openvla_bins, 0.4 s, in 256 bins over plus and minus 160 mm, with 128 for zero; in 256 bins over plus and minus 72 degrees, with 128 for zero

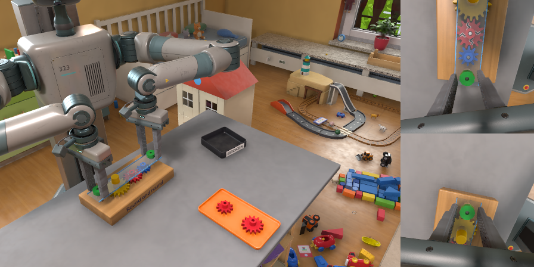R -295 160 942, 1 83 56, -83 -30 46, 43. L -163 64 1085, 1 83 55, -91 -23 36, 43. Base. Camera 738, -1 -83 -55

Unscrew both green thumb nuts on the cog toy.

128 128 128 127 128 128 5 128 128 128 128 128 128 5 128 128 128
